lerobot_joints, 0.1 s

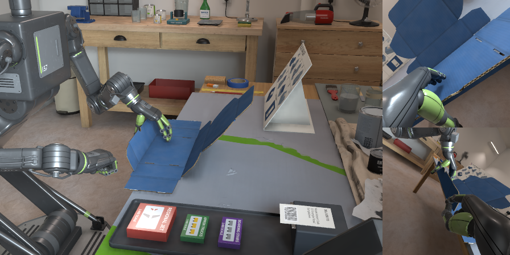R joints -13 56 -4 112 106 -52 -69, 351 -236 735, 15 35 -92, 36 85 38, 0, tips 33 78 95, 29 110 122, 5 41 64, -10 37 59, -22 38 55. L joints 16 13 -43 121 -7 -94 42, 414 56 741, 6 0 -100, -100 2 -6, 96, tips 15 12 123, 21 -106 124, 4 -106 125, -12 -107 121, -28 -104 102. Torso joints 327. Base. Camera 768 -1213 1324, -15 91 -38, 99 17 0
{"right_j1.pos": -13.3, "right_j2.pos": 56.0, "right_j3.pos": -3.5, "right_j4.pos": 111.6, "right_j5.pos": 105.6, "right_j6.pos": -52.3, "right_j7.pos": -68.5, "right_grip.pos": 0, "right_thumb_x.pos": 32.6, "right_thumb_y.pos": 77.9, "right_thumb_z.pos": 94.6, "right_index_x.pos": 28.8, "right_index_y.pos": 109.6, "right_index_z.pos": 121.6, "right_middle_x.pos": 5.2, "right_middle_y.pos": 40.6, "right_middle_z.pos": 63.6, "right_ring_x.pos": -10.3, "right_ring_y.pos": 37.2, "right_ring_z.pos": 58.6, "right_little_x.pos": -22.4, "right_little_y.pos": 37.9, "right_little_z.pos": 54.8, "left_j1.pos": 15.8, "left_j2.pos": 12.7, "left_j3.pos": -42.7, "left_j4.pos": 121.4, "left_j5.pos": -7.4, "left_j6.pos": -94.4, "left_j7.pos": 42.1, "left_grip.pos": 100, "left_thumb_x.pos": 15.1, "left_thumb_y.pos": 12.2, "left_thumb_z.pos": 123.0, "left_index_x.pos": 21.3, "left_index_y.pos": -106.1, "left_index_z.pos": 124.1, "left_middle_x.pos": 3.9, "left_middle_y.pos": -106.1, "left_middle_z.pos": 125.4, "left_ring_x.pos": -12.4, "left_ring_y.pos": -106.8, "left_ring_z.pos": 121.4, "left_little_x.pos": -28.1, "left_little_y.pos": -104.4, "left_little_z.pos": 102.2, "t1.pos": 326.6, "forward.pos": 0.0, "left.pos": 0.0, "turn_left.pos": 0.0}

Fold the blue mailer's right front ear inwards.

{"right_j1.pos": -13.0, "right_j2.pos": 56.0, "right_j3.pos": -3.7, "right_j4.pos": 111.5, "right_j5.pos": 105.5, "right_j6.pos": -52.3, "right_j7.pos": -68.2, "right_grip.pos": 0, "right_thumb_x.pos": 33.2, "right_thumb_y.pos": 77.8, "right_thumb_z.pos": 94.0, "right_index_x.pos": 28.0, "right_index_y.pos": 108.6, "right_index_z.pos": 121.6, "right_middle_x.pos": 5.1, "right_middle_y.pos": 40.7, "right_middle_z.pos": 63.5, "right_ring_x.pos": -10.4, "right_ring_y.pos": 37.2, "right_ring_z.pos": 58.5, "right_little_x.pos": -22.2, "right_little_y.pos": 38.0, "right_little_z.pos": 54.9, "left_j1.pos": 14.6, "left_j2.pos": 13.2, "left_j3.pos": -43.0, "left_j4.pos": 120.0, "left_j5.pos": -8.0, "left_j6.pos": -91.7, "left_j7.pos": 42.7, "left_grip.pos": 100, "left_thumb_x.pos": 15.2, "left_thumb_y.pos": 12.4, "left_thumb_z.pos": 123.2, "left_index_x.pos": 21.3, "left_index_y.pos": -106.1, "left_index_z.pos": 124.3, "left_middle_x.pos": 4.0, "left_middle_y.pos": -105.9, "left_middle_z.pos": 125.1, "left_ring_x.pos": -12.4, "left_ring_y.pos": -103.8, "left_ring_z.pos": 121.4, "left_little_x.pos": -28.1, "left_little_y.pos": -102.4, "left_little_z.pos": 103.2, "t1.pos": 326.7, "forward.pos": 0.0, "left.pos": 0.0, "turn_left.pos": 0.0}
